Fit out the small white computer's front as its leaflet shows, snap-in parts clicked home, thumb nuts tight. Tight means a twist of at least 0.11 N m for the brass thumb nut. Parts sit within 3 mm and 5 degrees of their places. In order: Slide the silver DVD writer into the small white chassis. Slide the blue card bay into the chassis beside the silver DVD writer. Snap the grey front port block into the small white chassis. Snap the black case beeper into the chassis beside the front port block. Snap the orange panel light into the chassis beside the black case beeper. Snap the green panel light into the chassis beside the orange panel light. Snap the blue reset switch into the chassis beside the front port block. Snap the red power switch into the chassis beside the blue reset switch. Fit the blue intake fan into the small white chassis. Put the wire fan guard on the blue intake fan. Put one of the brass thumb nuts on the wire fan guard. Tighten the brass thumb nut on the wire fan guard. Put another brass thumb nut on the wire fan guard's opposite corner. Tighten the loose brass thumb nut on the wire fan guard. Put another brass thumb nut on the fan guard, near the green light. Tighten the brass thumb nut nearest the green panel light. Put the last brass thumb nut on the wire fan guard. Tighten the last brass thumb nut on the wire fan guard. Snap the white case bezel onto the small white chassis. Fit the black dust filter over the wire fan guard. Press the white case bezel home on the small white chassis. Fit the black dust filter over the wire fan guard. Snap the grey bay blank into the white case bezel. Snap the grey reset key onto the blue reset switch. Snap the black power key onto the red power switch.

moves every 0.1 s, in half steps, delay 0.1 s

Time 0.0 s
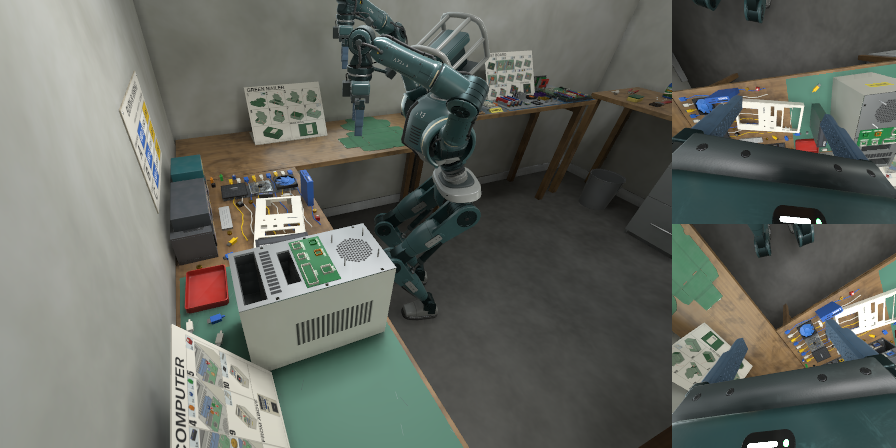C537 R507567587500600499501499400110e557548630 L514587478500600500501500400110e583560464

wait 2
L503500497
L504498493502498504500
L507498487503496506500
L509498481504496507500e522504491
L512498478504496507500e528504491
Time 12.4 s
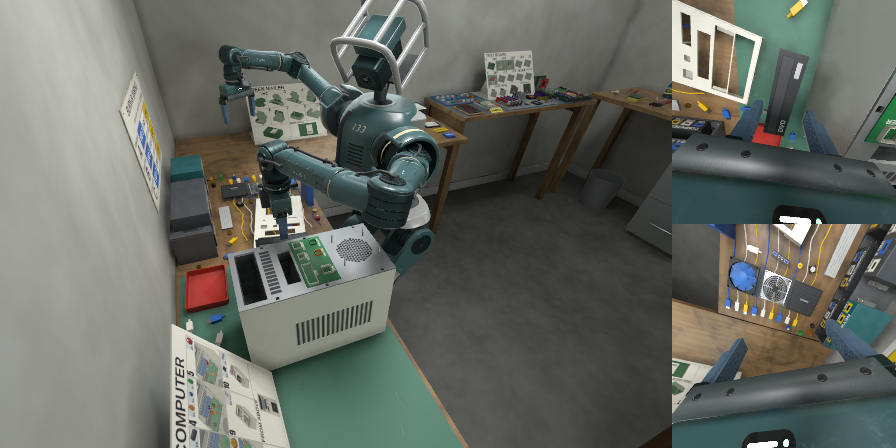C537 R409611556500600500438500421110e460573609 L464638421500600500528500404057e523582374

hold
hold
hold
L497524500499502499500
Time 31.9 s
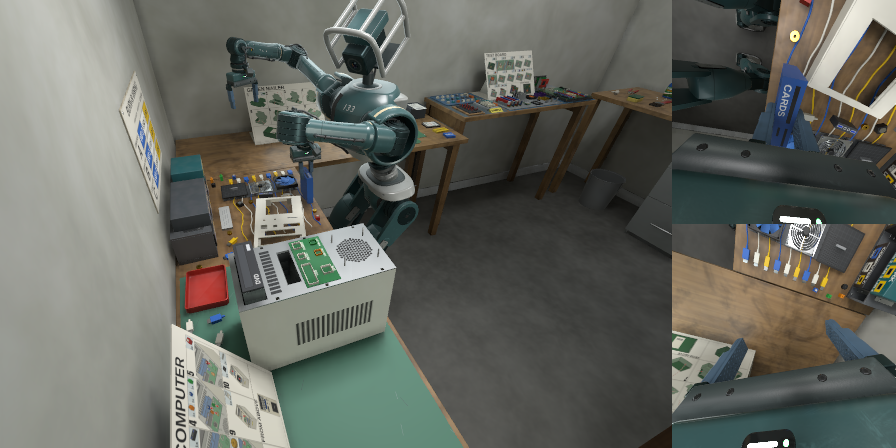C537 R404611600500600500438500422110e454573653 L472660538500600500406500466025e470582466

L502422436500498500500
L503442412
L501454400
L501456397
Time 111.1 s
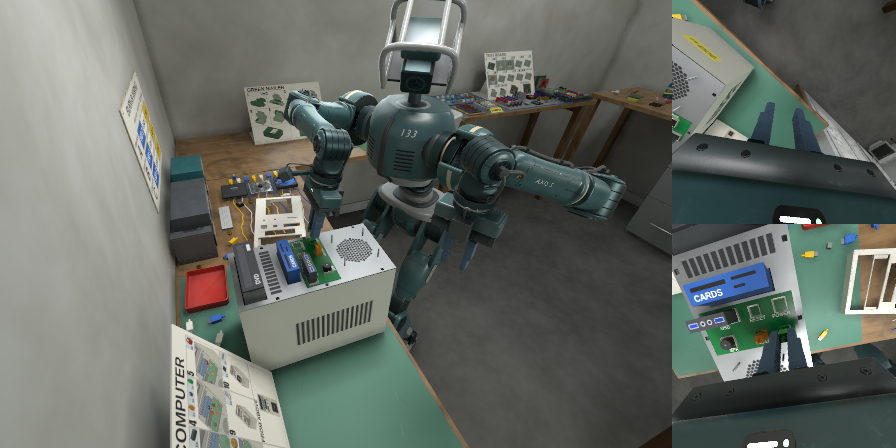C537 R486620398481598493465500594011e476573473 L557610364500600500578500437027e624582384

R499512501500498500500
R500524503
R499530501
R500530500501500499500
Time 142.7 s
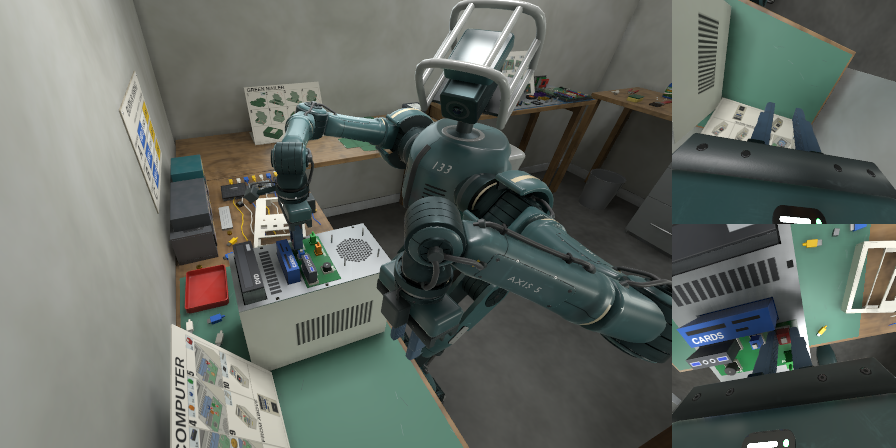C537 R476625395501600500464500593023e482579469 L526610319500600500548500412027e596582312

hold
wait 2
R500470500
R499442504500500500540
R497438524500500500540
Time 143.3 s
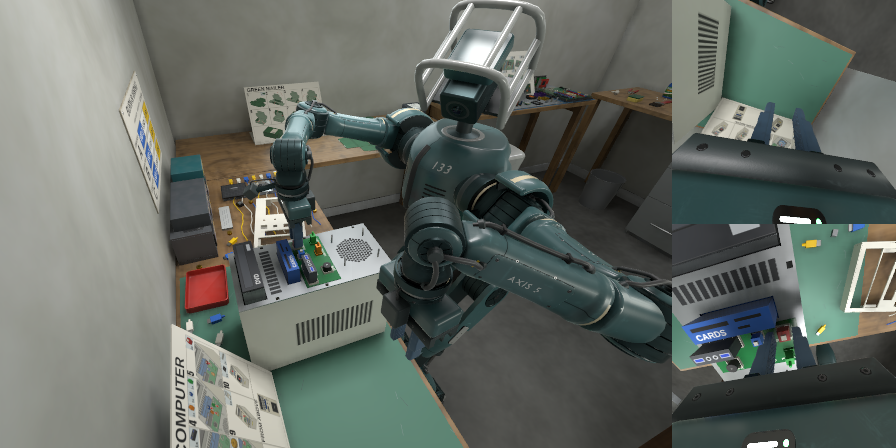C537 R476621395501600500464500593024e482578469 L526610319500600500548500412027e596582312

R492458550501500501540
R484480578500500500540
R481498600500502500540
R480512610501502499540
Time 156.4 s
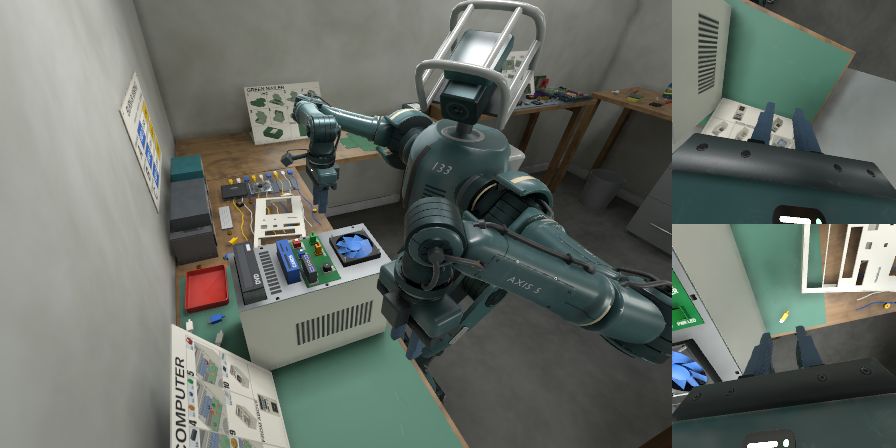C537 R487626436496600498465500594034e477585509 L526610319500600500548500412027e596583312

R447534595499502504500e535526604
R448536597500502503500
R447536595500500503500
R447536595499500504500
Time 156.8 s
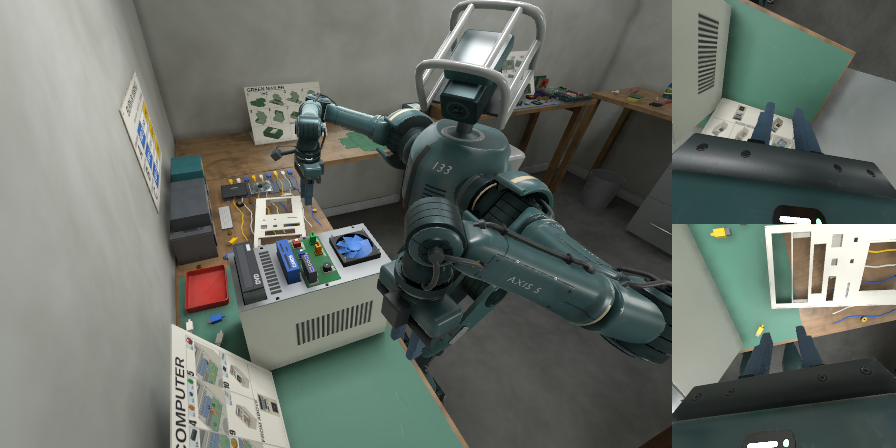C537 R476634456493600497466501594034e484591531 L526610319500600500548500412027e596582312

R445534597
R447534598502502504500
R448536597500502506500
R448536597
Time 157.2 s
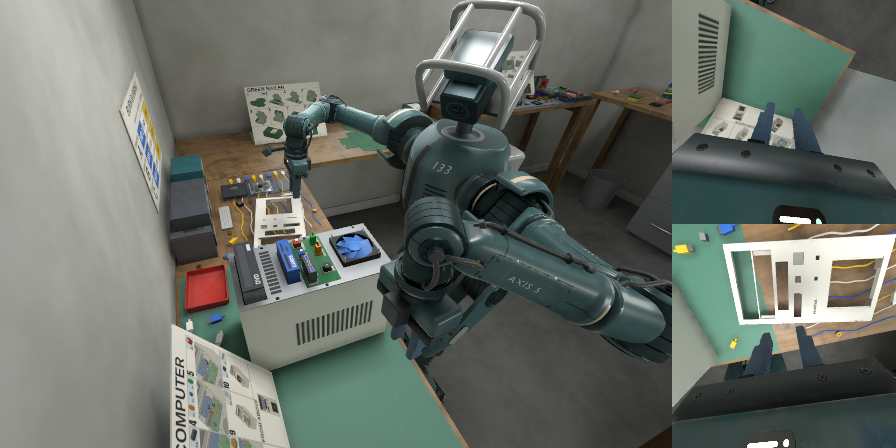C537 R465641476491600497466500594034e495597547 L526610319500600500548500412027e596582312

R445536597
R445536597499500504500
R447536595
R448534597499502504500
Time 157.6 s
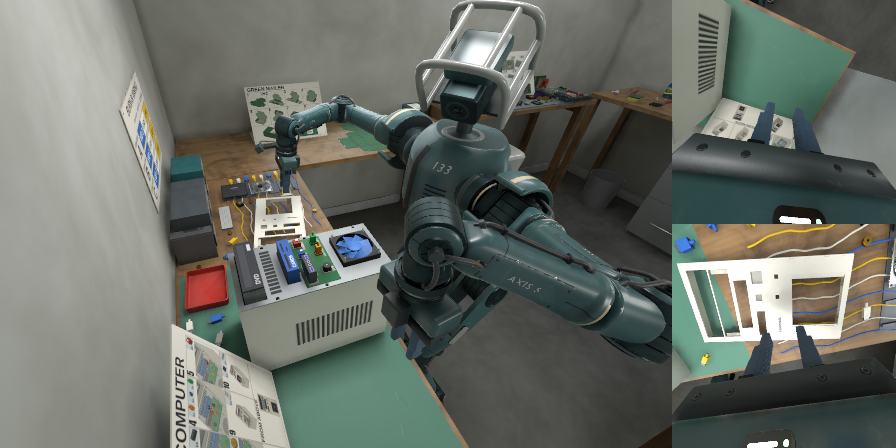C537 R454649496489599496466500594034e506599557 L526610319500600500548500412027e596582312

R448534597499502504500
R445534597499502504500
R445536597499500504500
R447536595499500504500
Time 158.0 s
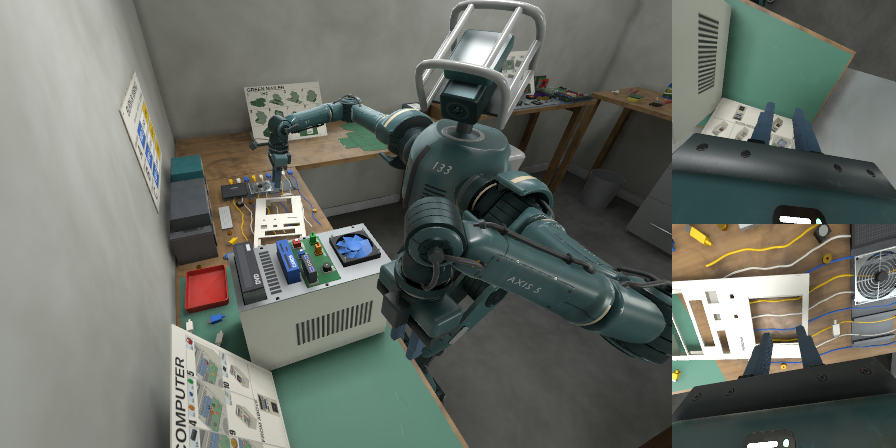C537 R444656517486599495467501595034e513600561 L526610319500600500548500412027e596582312

R448534597500502506500
R447534595
R447536595499500504500
R447536592499500504500e473502485
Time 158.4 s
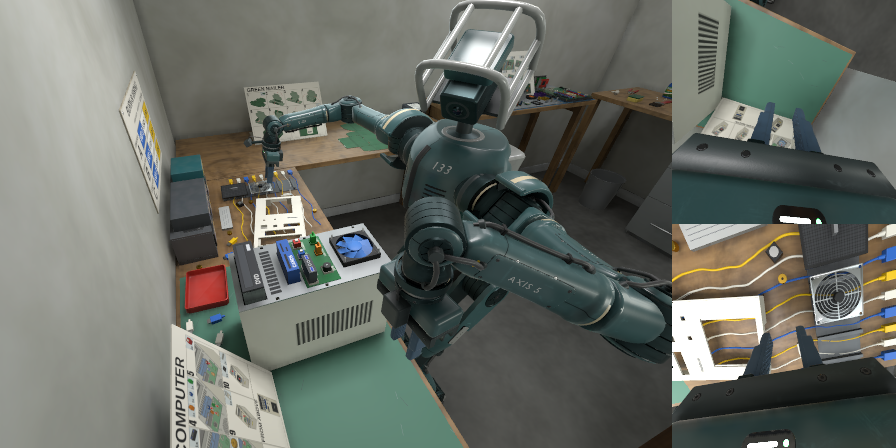C537 R433663537484598494468500595034e513601561 L526610319500600500548500412027e596582312

R449534589
R457524572502502504500
R469520553500502503500
R483510527
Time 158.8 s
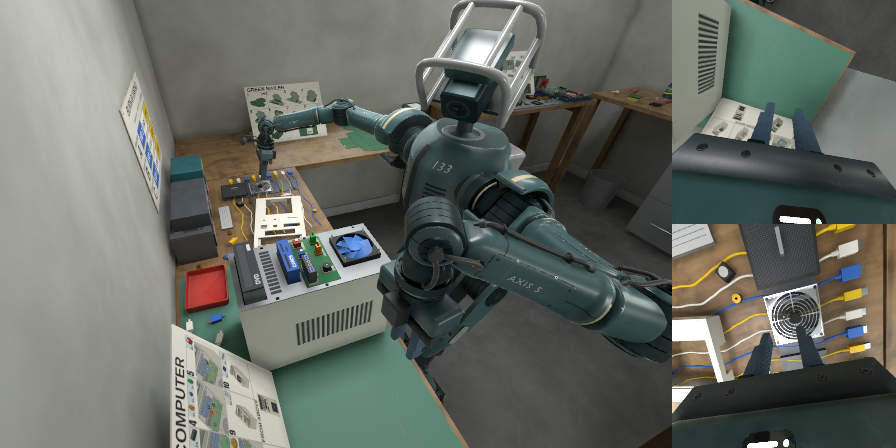C537 R423670555482598494468500595034e507603557 L526610319500600500548500412027e596582312

hold
hold
hold
R497508497500508500500
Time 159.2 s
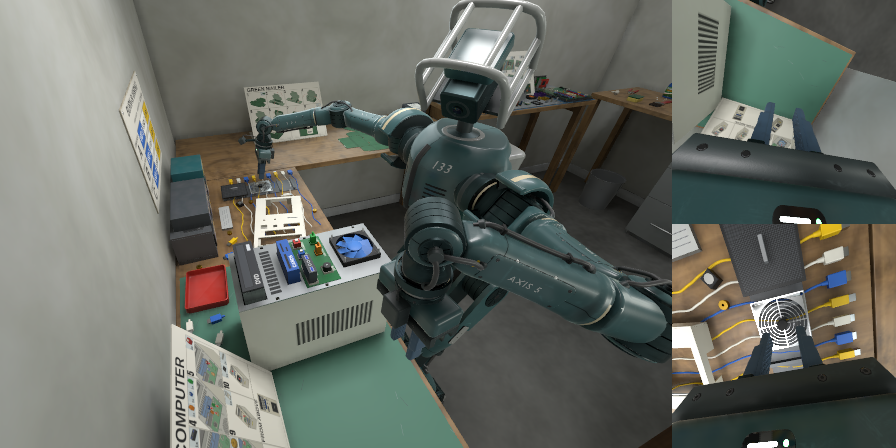C537 R421671559481598493469500595034e505604556 L526610319500600500548500412027e596582312

R494516495500518500500
R493522493501524501500
R493524493501528501500
R494526495500526500500
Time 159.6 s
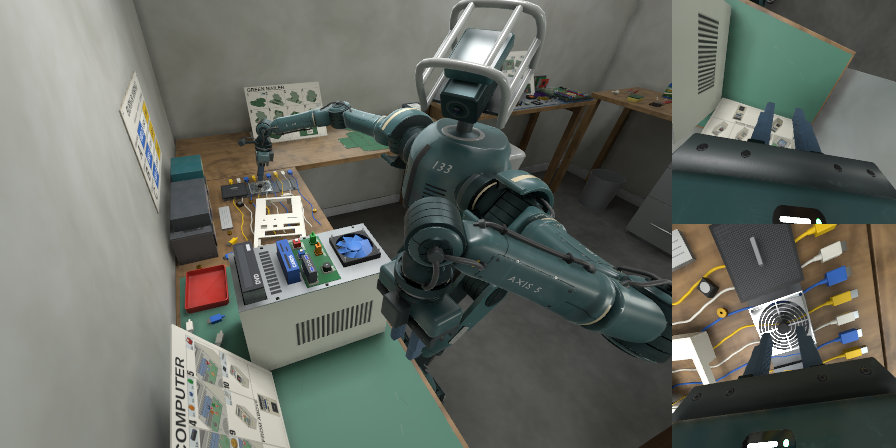C537 R420674558480598496479500598034e504604555 L526610319500600500548500412027e596582312

R496528496500520500500
R497530497
R499530499500504500500
R500520500
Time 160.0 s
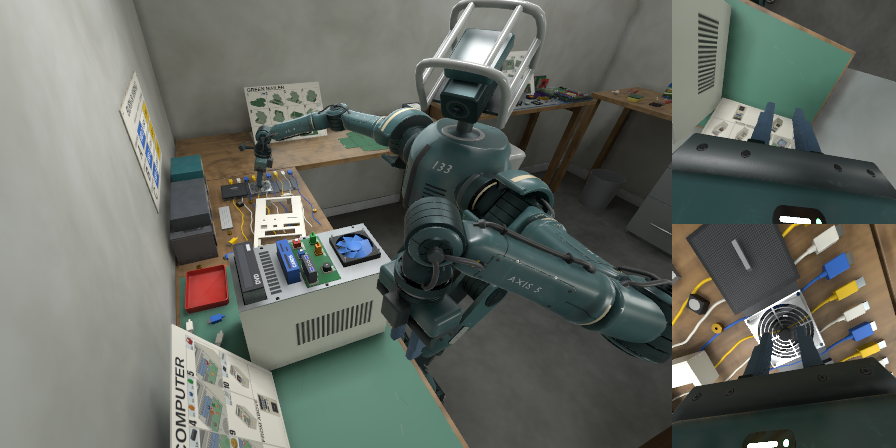C537 R419680557479598499493500600034e502606553 L526610319500600500548500412027e596582312

hold
hold
R500500500500500500475
hold
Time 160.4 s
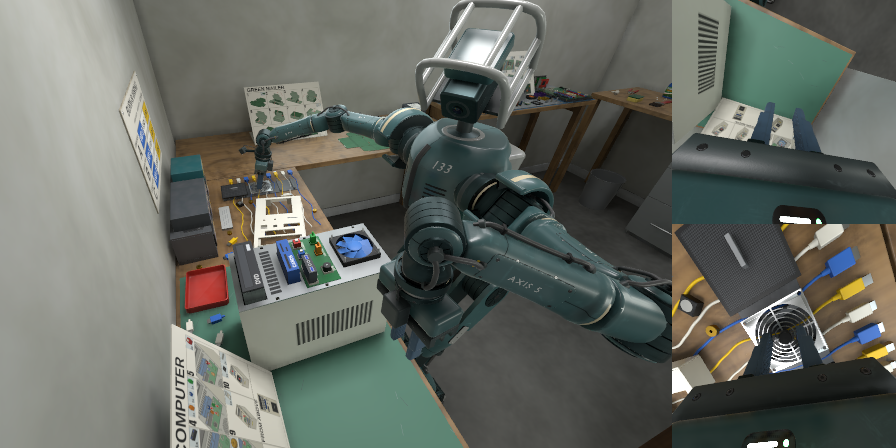C537 R419682557480598499494500600034e502607553 L526610319500600500548500412027e596582312

hold
hold
hold
hold
hold
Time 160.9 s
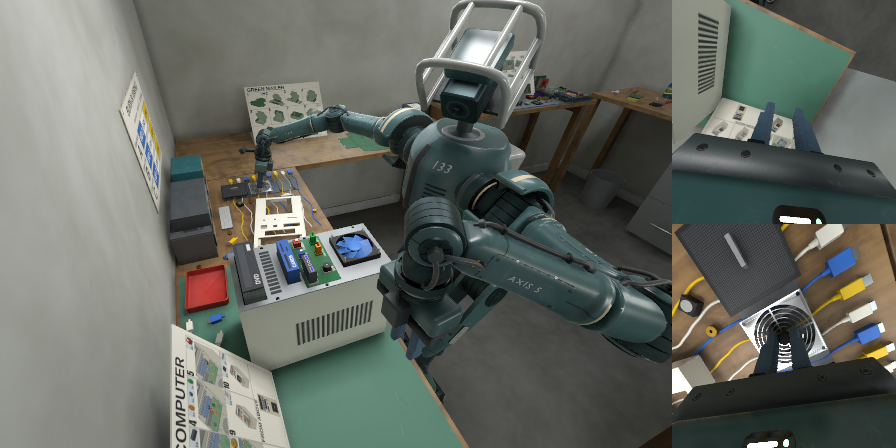C537 R419683557480598499494500600016e502607553 L526610319500600500548500412027e596582312

hold
R501474499
R503448494
R512440478
R524450457
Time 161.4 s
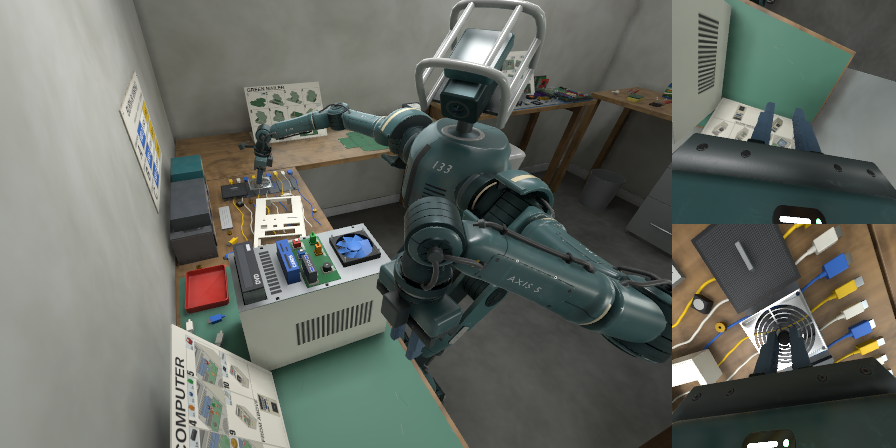C537 R419676556479598499494500600016e503605554 L526610319500600500548500412027e596582312

R537458434500498500500
R547460418
R552460409
R552462406
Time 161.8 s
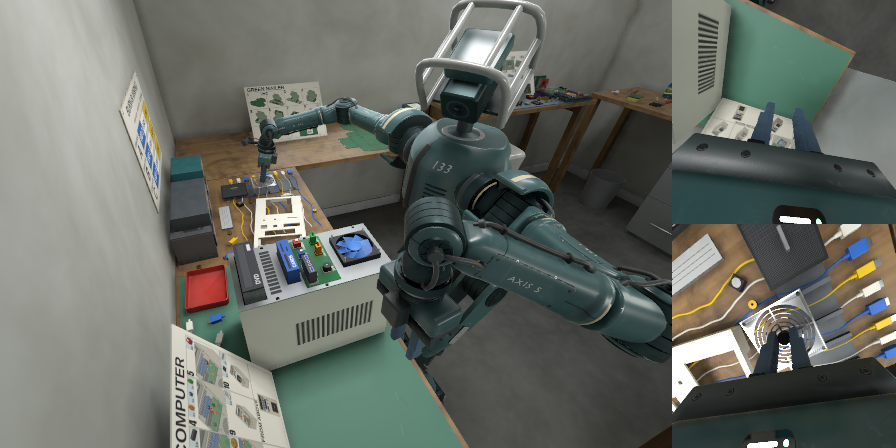C537 R428667542479598499493499600016e510602559 L526610319500600500548500412027e596582312

R552462406
R553462408
R551462408
R551462408
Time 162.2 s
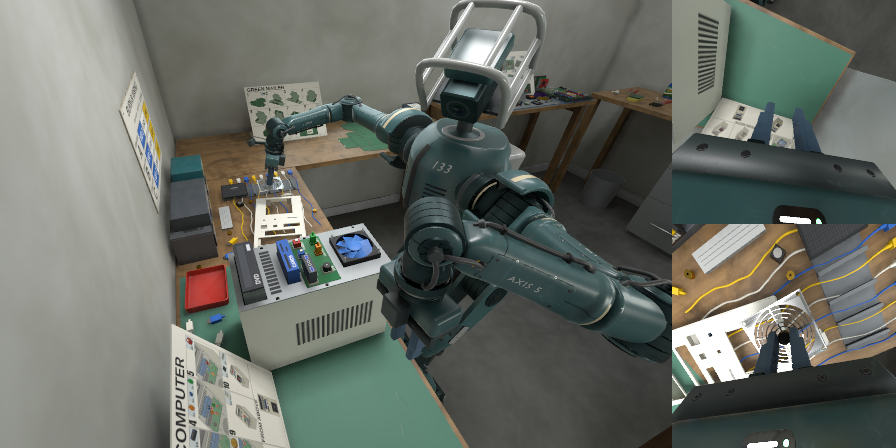C537 R438659523479598499493499600016e513600562 L526610319500600500548500412027e596582312

R552460406499498499500
R553460405
R552462406e470488480 Le501500501
R551462408
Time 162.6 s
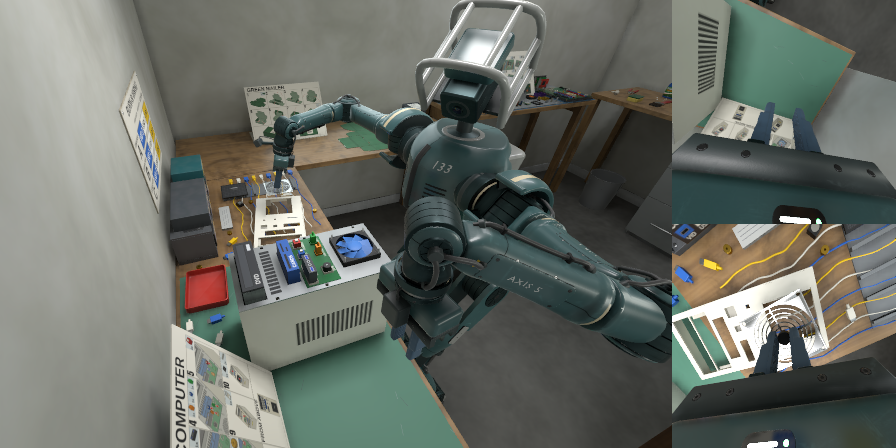C537 R449651503479598499492500600016e511600560 L526610319500600500548500412027e596582312

R551460408
R553462408
R552462406
R551460408
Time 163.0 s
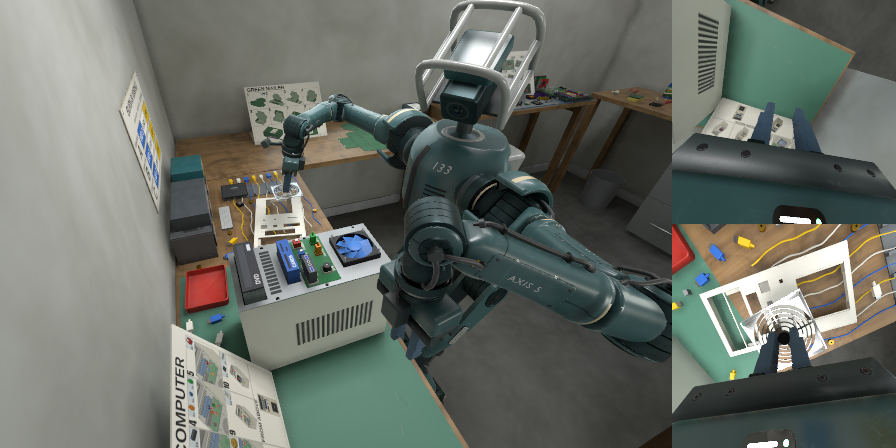C537 R459643484479598499492500600016e502597554 L526610319500600500548500412027e596582312

R552460406501498499500
R552462409
R552462409e446466423
R551462408
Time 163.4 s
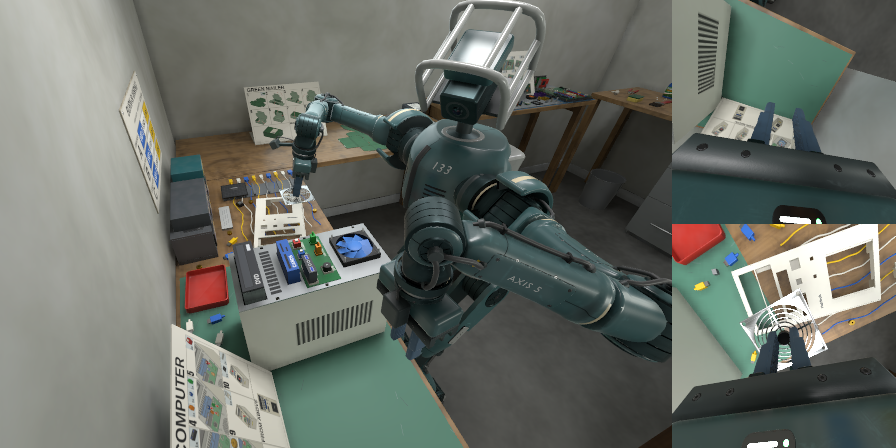C537 R470635465480598499491499600016e490593541 L526610319500600500548500412027e596582312

R552460406
R552462406
R552460409
R552460409
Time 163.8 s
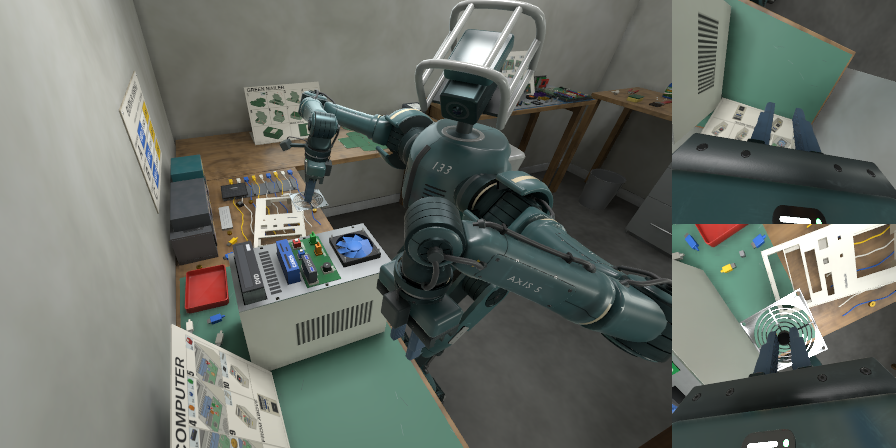C537 R481626445480598499491499600016e480586521 L526610319501600500548500412027e596582312

R551460408499498501500
R552462406e504442399
R552464406e517432403
R553464408e522444403
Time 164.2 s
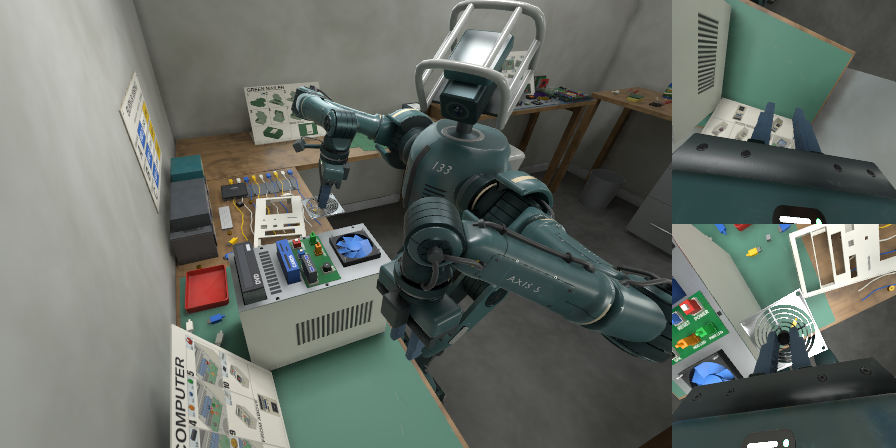C537 R491618426479598499491499600016e478577499 L526610319501600500548500412027e596582312

R552474406e523466399
R553486405
R553498405499498499500
R552508409
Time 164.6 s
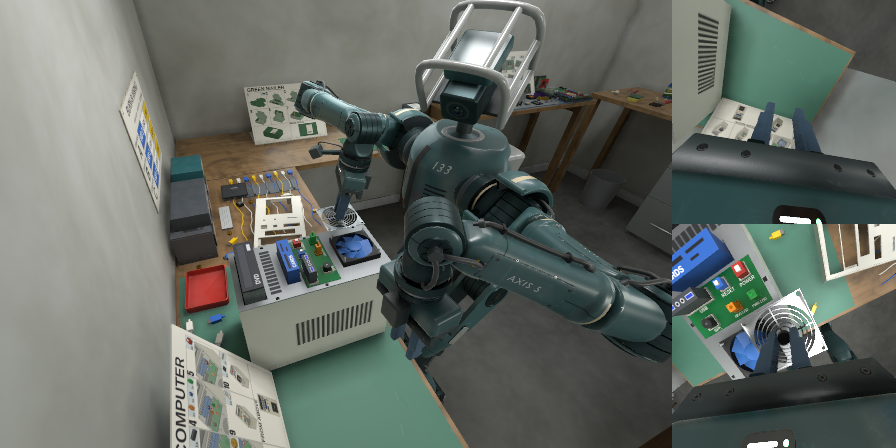C537 R502614406479598499491499600016e483568478 L526610319500600500548500412027e596582312

R539516429
R524520454
R511514480
R503506494
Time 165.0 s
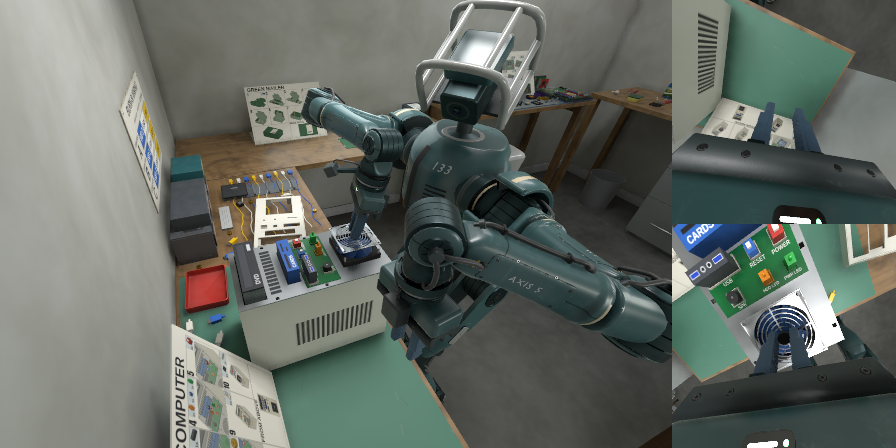C537 R510617393480598498490499599016e489568462 L526610319500600500548500412027e596582312

hold
hold
R499512501
R500524500
R500528500
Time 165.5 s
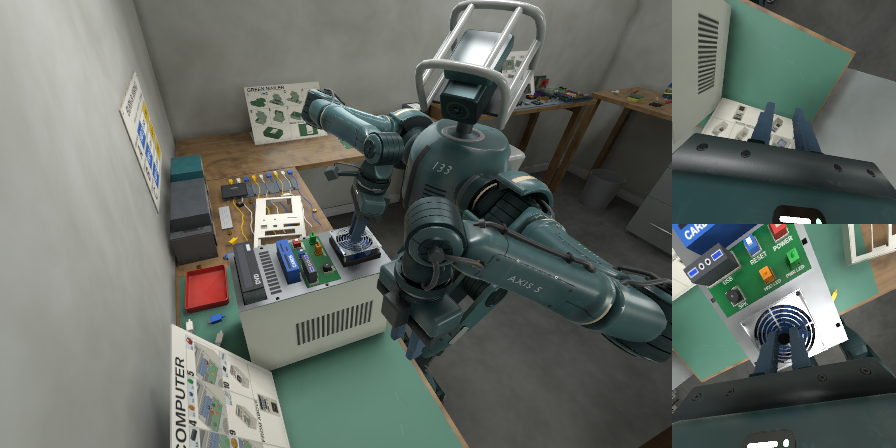C537 R510619393480598498490500599016e489569461 L526610319500600500548500412027e596582312

R500524500
R500514500
R500506500
hold
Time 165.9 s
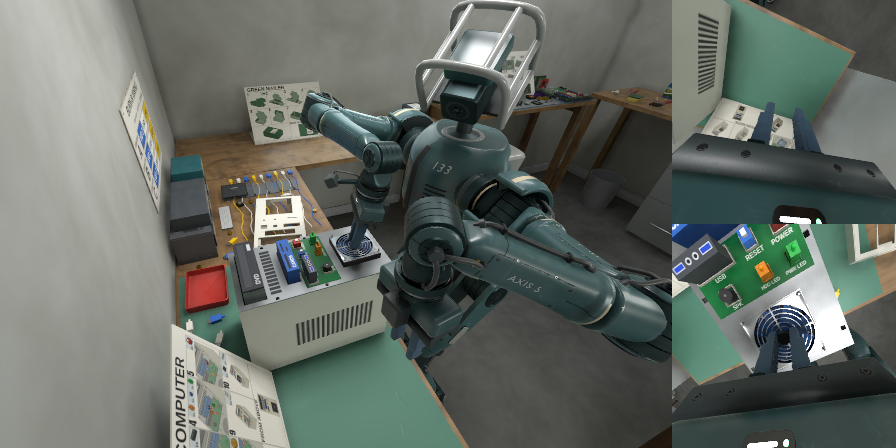C537 R510622393479598498490500599016e488571461 L526610319500600500548500412027e596582312

hold
R500500500
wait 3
R500500500500500500510
R500500500500500500509
hold
hold
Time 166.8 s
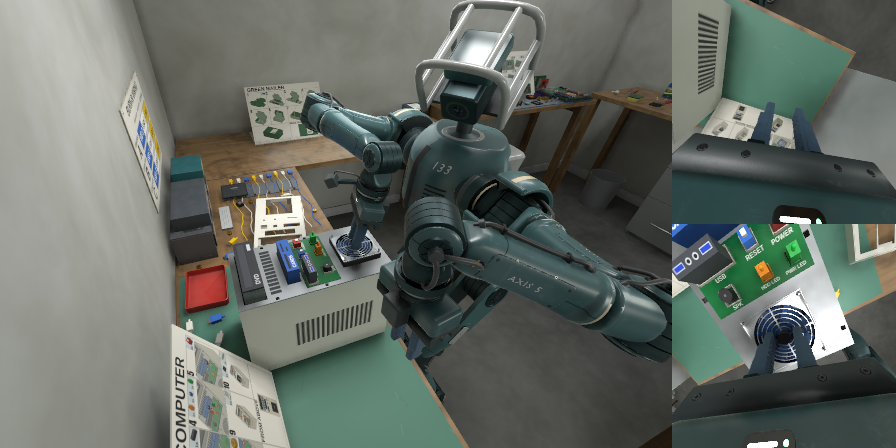C537 R510622393479598498490500599025e488571461 L526610319500600500548500412027e596582312

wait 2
R494476503500500500507
R486456509500494500500
R464460530501474496500
R439484550503452491500
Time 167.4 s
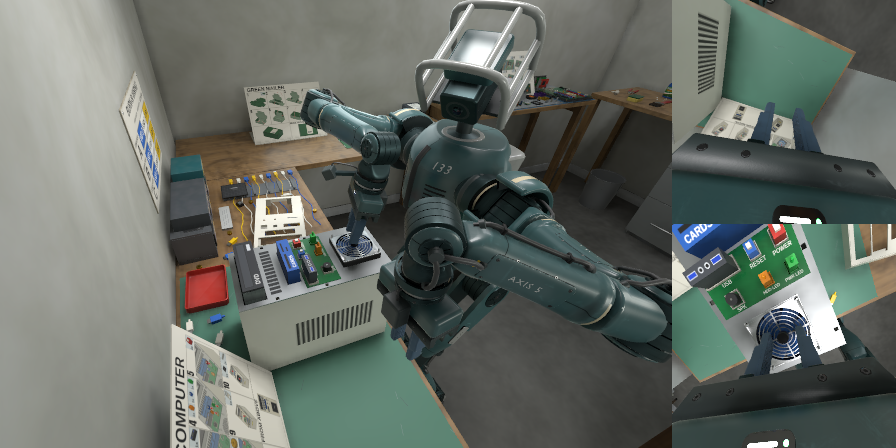C537 R508617394480598497486500599032e488569463 L526610319500600500548500412027e596582312

R420502565503440491500
R416510569503436491500
R420520568505438494500
R424528563508438494500
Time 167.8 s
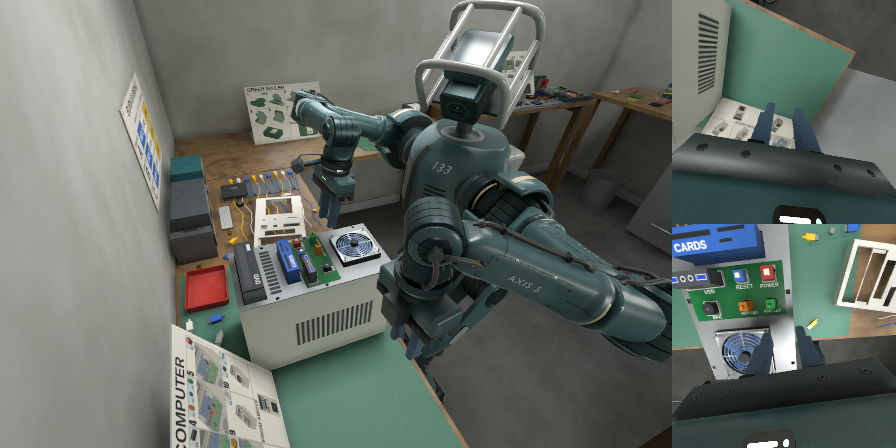C537 R492617408488599492447500585032e480575480 L526610319500600500548500412027e596582312

R424538563510436495500
R422544566511436497500
R420548571510434498500
R419548569508434497500
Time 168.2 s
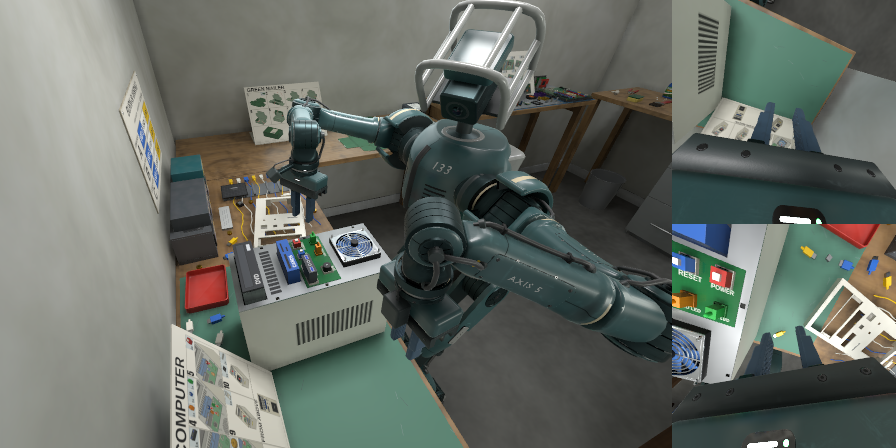C537 R476625422494600495415498553032e476584496 L526610319500600500548500412027e596582312

R419548569508432497500
R419548569511432497500
R417548571510432498500
R417546571510434498500
